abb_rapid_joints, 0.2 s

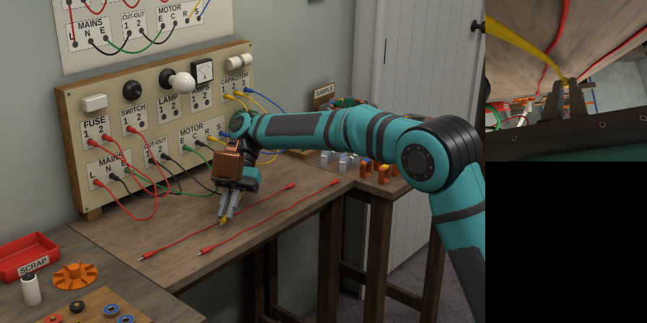R joints 31 27 80 42 101 -125, 797 -262 34, 0 77 -64, -100 -2 -2, 10. Base. Camera 294 852 723, 34 -84 -41, -93 -37 -3
MoveAbsJ [30.5,27.1,79.7,42.5,100.6,-124.8], vmax, fine, tool0;
g_MoveTo 10.1;
Set_base [0.0,0.0,0.0];

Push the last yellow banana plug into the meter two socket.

MoveAbsJ [30.3,19.3,86.0,41.8,86.5,-120.0], vmax, fine, tool0;
g_MoveTo 0.2;
